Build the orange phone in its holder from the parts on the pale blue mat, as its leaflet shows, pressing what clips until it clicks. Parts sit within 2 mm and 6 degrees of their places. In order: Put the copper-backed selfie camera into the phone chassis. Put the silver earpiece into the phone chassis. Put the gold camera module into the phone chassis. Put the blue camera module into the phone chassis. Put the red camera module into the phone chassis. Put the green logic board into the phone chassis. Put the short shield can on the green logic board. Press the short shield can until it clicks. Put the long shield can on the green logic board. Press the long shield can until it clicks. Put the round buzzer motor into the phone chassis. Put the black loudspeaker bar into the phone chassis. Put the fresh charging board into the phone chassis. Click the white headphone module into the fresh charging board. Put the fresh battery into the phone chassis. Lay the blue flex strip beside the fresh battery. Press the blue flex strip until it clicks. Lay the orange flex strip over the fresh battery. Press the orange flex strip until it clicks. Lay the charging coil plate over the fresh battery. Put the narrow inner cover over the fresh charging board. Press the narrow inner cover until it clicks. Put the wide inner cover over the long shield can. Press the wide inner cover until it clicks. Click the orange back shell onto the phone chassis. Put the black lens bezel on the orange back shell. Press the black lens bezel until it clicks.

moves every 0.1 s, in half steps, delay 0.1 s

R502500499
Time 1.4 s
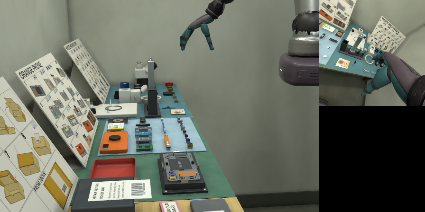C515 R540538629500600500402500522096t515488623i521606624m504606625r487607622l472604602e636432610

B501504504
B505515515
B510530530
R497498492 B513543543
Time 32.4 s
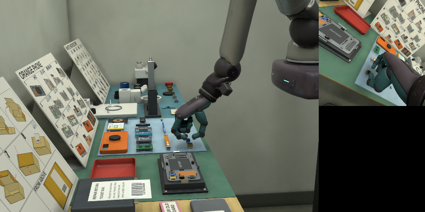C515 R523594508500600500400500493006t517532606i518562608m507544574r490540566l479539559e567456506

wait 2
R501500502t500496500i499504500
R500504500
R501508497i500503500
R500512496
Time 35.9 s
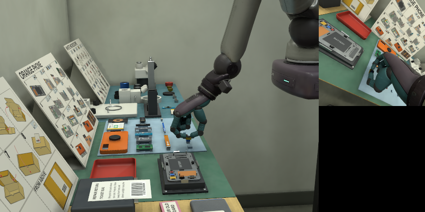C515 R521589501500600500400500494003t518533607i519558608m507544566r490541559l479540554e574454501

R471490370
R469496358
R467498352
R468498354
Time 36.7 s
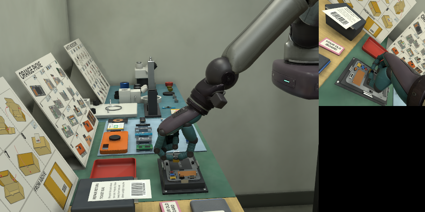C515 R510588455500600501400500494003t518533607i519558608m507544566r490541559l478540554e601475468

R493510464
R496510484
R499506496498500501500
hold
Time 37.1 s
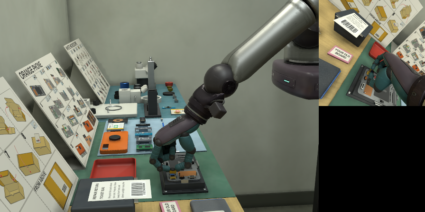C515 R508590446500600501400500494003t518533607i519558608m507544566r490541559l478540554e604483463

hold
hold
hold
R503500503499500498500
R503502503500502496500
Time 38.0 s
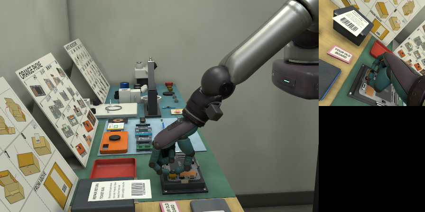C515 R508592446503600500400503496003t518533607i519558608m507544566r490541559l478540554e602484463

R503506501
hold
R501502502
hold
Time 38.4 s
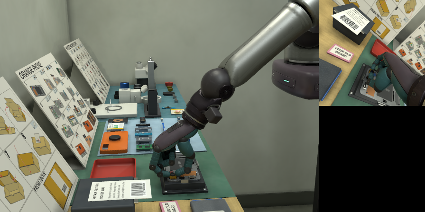C515 R508593446504600500400504497003t518533607i519558608m507544566r490541559l478540554e602485463

hold
hold
hold
Rt500502499i500498500
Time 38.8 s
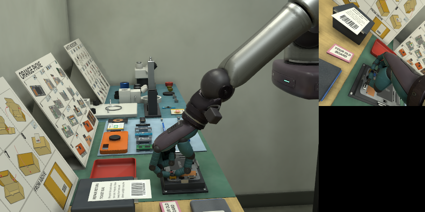C515 R508593446504600500400504497003t518533607i519558608m507544566r490541559l478540554e602486463

Rt499500500i500499500
Rt500498500i500502500
Rt500495501i500505500
Rt500495501
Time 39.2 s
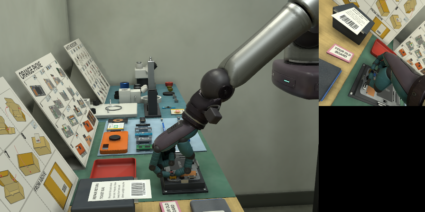C515 R508593446504600500400504497004t517532607i519558608m507544566r490541559l478540554e602486463

Rt500496501
Rt500497500
Rt500497500
R503498501
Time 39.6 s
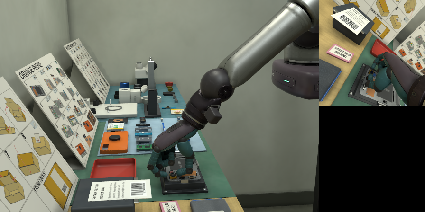C515 R508593446504600500400504497010t518528607i519563609m507544566r490541559l478540554e602486463

R503494501
R503488508
R504484518t500501500i499502499m500500501r500500501l500500501
R507480538t500503500m500500504r500499503l500499502
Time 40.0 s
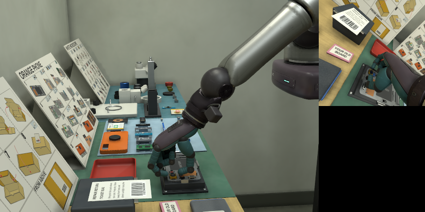C515 R508593447504600500400504497012t518526607i519563609m507544566r490541559l478540554e602485463

R512478562i499501499m500500506r501498503l500499504
R518482589499498503500m500500506r500498503l501499504
R521486616r500499503
R526492635
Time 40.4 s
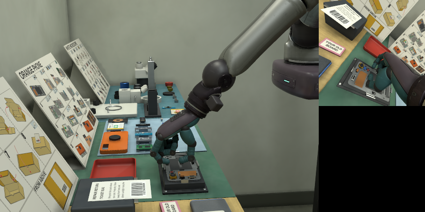C515 R510590458503600500400503496010t518529607i518565608m507544572r490539563l478539558e599476468

R528496645501498502500m499500501l500500501
R529498649r500501501
R530498651501498502500r500501501
R529498649499498503500m500500501r500501501
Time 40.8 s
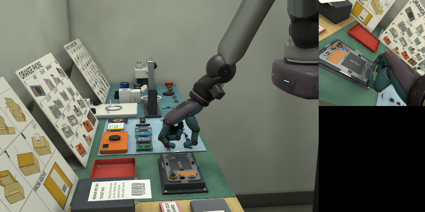C515 R515589484502600500400502495010t518529607i518565608m506543574r490540565l478539559e583459487

R530500645r500500501
R527504631498498501500r500500501
R524510613e449496587
R520516589500498500500
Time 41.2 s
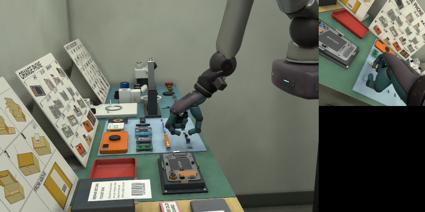C515 R520590509500600500400500494010t518529607i518565608m506543574r490540566l478539559e569453510

R515520563
R508518540
R503516520
R503510508
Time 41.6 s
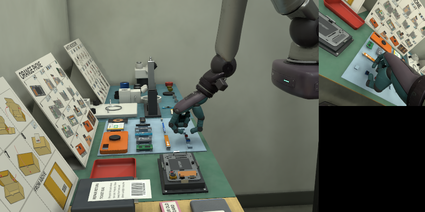C515 R522593519500600500400500493010t518529607i518565608m506543574r490540566l478539559e562454519

R501506502
hold
hold
hold
hold
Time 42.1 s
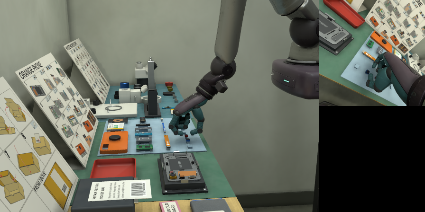C515 R522594519500600500400500493010t518529607i518565608m506543574r490540566l478539559e560456519

R503500501
R502504499
R502508495
R502512493499500503500
R502512495
R502512499
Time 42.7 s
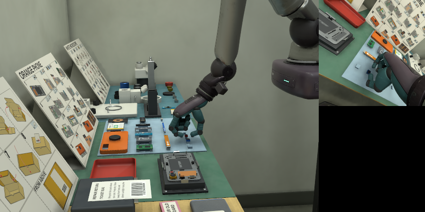C515 R522595519500600500400500493010t518529607i518565608m506543574r490540566l478539559e560457518

R501510502500500500500
R501506502
hold
R503500501
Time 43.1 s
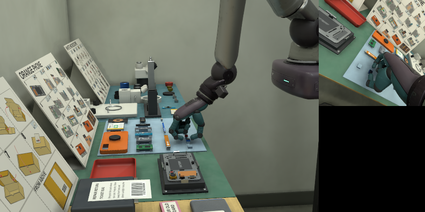C515 R522598518500600500400500493010t518529607i518565608m506543574r490540566l478539559e558459517

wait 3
Rt500505499i501495500
hold
hold
Rt500502500i500495500
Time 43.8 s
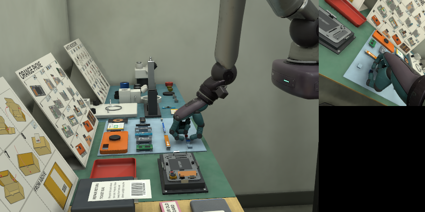C515 R522598518500600500400500493005t518533606i518561608m506543574r490540566l478539559e558459517

Ri500495500
Rt500501500i500495500
Rt500498500i500499500
Rt500501498i500498498m500500498r500500499l501500499
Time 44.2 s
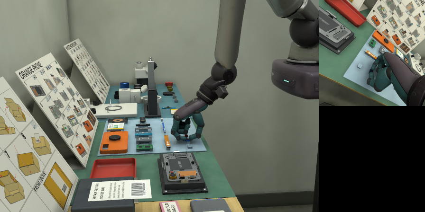C515 R522598518500600500400500493001t517534607i518557608m506543574r490540566l478539559e558459517

Rt501502498i501498498m500500497r500500497l501500497
Rt501504499i501496498m500500497
Rt500503499m500500497r500500497
R501496502m500500497r500500497l500500498
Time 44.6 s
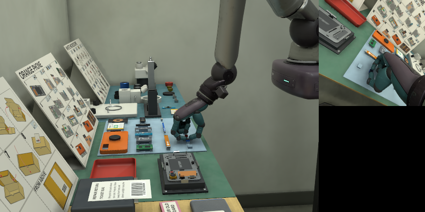C515 R522598518500600500400500493001t518534606i519557608m506543572r490540564l479539557e558459517

R501494502m500500497l500500498
R503486501m500500497r500501497l500501498
R502476499
R500466489m500501498l500501498
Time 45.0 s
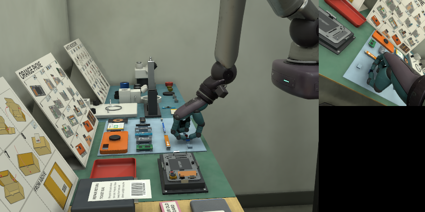C515 R522597518500600500400500493001t518534606i519557608m506544568r490540561l479539555e558458517

R495462476
R491464452m500501498r500501499l500501499
R484466427
R480474399
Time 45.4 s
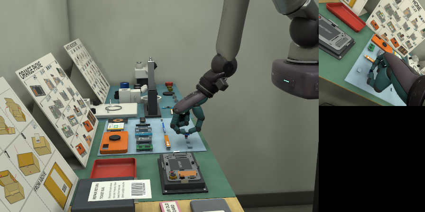C515 R521591514500600500400500494001t518534606i519557608m506545566r490541559l478541553e565453515

R475482375
R473492357
R469496347
R470498343
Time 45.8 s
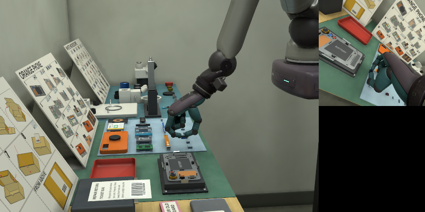C515 R516588493500600500400500494002t518534606i519557608m506545565r490541559l478541553e575454500

R471498345
R475502358
R479506378
R483510406
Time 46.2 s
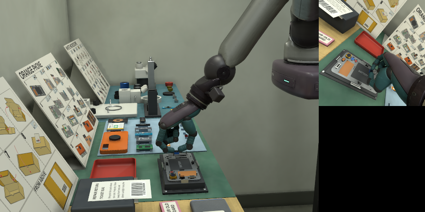C515 R511588466500600500400500494002t518534606i519557608m506545565r490541559l478541553e592467476

R486510433
R493510462
R498508482
R500506496
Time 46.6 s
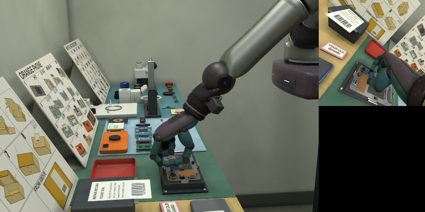C515 R508590452500600500400500493002t518534606i519557608m506545565r490541559l478541553e601479466

hold
hold
hold
hold
R503500501500502500500
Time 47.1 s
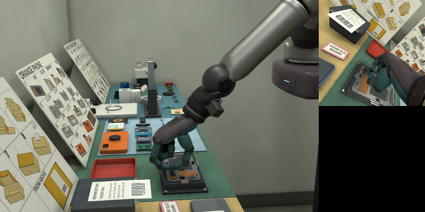C515 R508591451500600500400500493002t518534606i519557608m506545565r490541559l478541553e601481465

R503502501499504498500
R503508501501506497500
R501510504501506497500
R503510503
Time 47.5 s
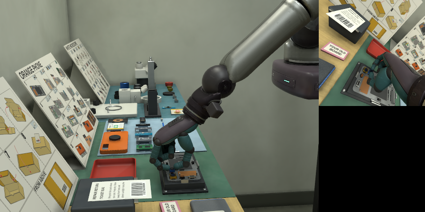C515 R508592451501600500400501495002t518534606i519557608m506545565r490541559l478541553e601482464

R503508503
R503506501
R501504502
hold
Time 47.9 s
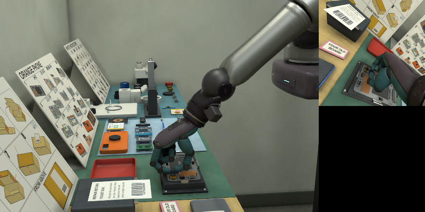C515 R508594451501600501400501497002t518534606i519557608m506545565r490541559l478541553e602484463

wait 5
R501498502
hold
hold
R501498504
R501500504
hold
hold
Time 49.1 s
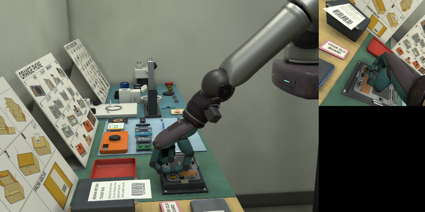C515 R508594451501600500400501497002t518534606i519557608m506545565r490541559l478541553e602484463

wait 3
Rt500502499i500498499
Rt500500501i500499500
Rt500498500i500502500
Rt500495500i500505500
hold
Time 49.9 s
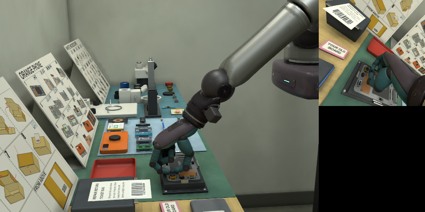C515 R508594451501600501400501497003t518533606i519557608m506545565r490541559l478541553e601485463

Rt500499500i499505500m500499503r500500502l500500502
Rm500499505l501498503
Rm500500506l500499502
R501496502m500500506r500500502l500500502
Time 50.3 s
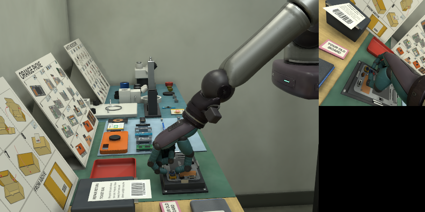C515 R508594451501600501400501497007t518531606i518563608m506544569r490541560l479540555e601485463

R501492502l500500502
R503488508r500500502
R504482518m500500501r500500502l500500502
R508478540m500500501l500500502
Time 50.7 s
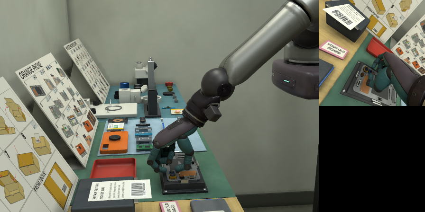C515 R508593452501600500400501497008t518531606i518564608m506544573r490541562l478540557e602484463

R509478565r500500502
R514480595
R518486623l501499501
R522492645r500499501
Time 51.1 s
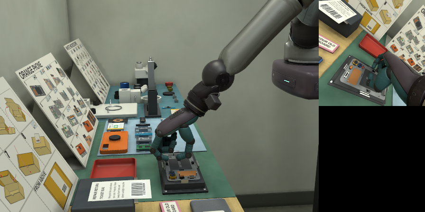C515 R509590464501600500400501497008t518531606i518564608m506544574r490541565l478540559e597474470

R523496656
R526496659r500499501
R526496659498498501500
R530496657
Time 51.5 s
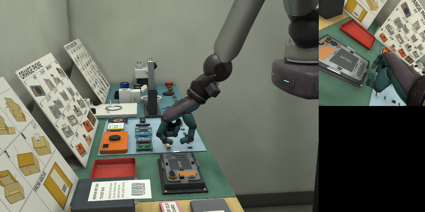C515 R513589491501600501400501497008t518531606i518564608m506544574r490540566l479539560e577457493

R529500655499498503500
R531504642
R529512624
R524516595
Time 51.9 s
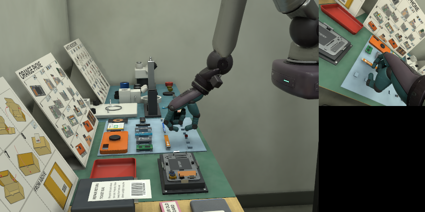C515 R518589518500600500400500496008t518531606i518564608m506544574r490540566l479539560e565452519

R519520570e469514550
R511518543e475516526
R506516521e480516509
R503512509e488512502
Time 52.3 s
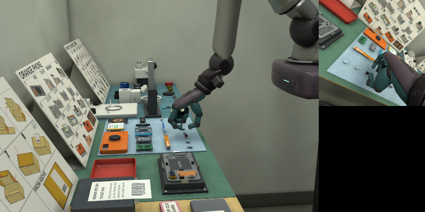C515 R521592529500600500400500496008t518531606i518564608m506544574r490540566l479539560e559454530

hold
hold
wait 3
R500502500500498500500
R501506497
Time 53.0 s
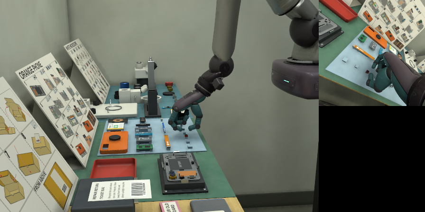C515 R521594530500600500400500496008t518531606i518564608m506544574r490540566l479539560e557455530

R500510496500496500500
R502512495
R502514495
R501512497
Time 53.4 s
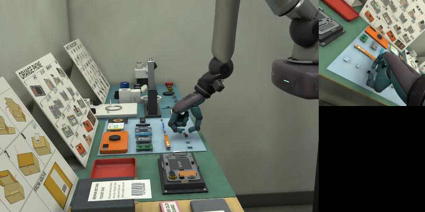C515 R521596529500600500400500494008t518531606i518564608m506544574r490540566l479539560e556457530

R502510499
R501506502
hold
hold
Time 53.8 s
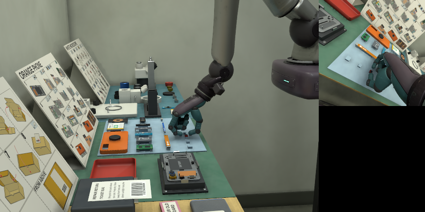C515 R521598529500600500400500494008t518531606i518564608m506544574r490540566l479539560e554459529

hold
Rt500505500i501495500
hold
Ri501495500
Ri500495500
